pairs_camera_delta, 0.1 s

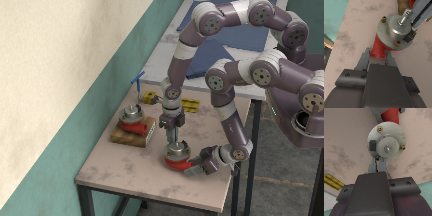R 40 113 1863, 4 81 58, -58 49 -65, 9. L 103 214 1811, -73 35 59, 35 -56 75, 46. Base. Camera 1269, -3 -81 -59

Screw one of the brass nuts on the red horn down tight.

R: position x=+4 y=-2 z=+2 rotation rx=+0.5 ry=+19.7 rz=+14.7 grip=-9 | L: position x=+0 y=+1 z=+0 rotation rx=+0.0 ry=+0.0 rz=-0.2 grip=-8 | base forward=+0 left=+0 turn_left=+0.0
